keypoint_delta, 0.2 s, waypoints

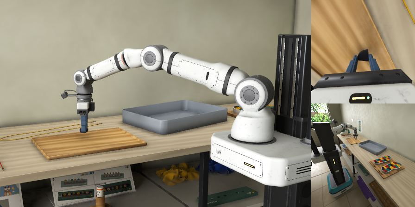R -311 439 1704, -1 100 0, -4 0 100, 33. Base. Camera 492, 0 19 98, 100 -1 0

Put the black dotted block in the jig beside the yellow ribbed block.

R516455512497500504508500495
